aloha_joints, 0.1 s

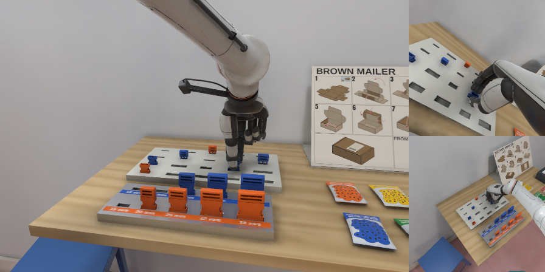R joints 36 29 87 23 39 -62, 684 -346 47, 3 -1 -100, 99 -12 3, 19, tips 21 46 176, 34 86 178, 9 87 178, -14 57 94, -30 55 84. Torso joints 345. Base. Camera 3 -318 318, 95 7 -30, 7 -100 -1
[0.629, 0.505, 1.514, 0.408, 0.677, -1.083, 0.14, 0.021, 0.046, 0.176, 0.034, 0.086, 0.178, 0.009, 0.087, 0.178, -0.014, 0.057, 0.094, -0.030, 0.055, 0.084, 0.345, 0.000, 0.000, 0.000]

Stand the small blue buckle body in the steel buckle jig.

[0.629, 0.507, 1.517, 0.415, 0.671, -1.088, 0.08, 0.021, 0.050, 0.176, 0.034, 0.081, 0.178, 0.009, 0.082, 0.178, -0.014, 0.057, 0.094, -0.030, 0.056, 0.084, 0.345, 0.000, 0.000, 0.000]
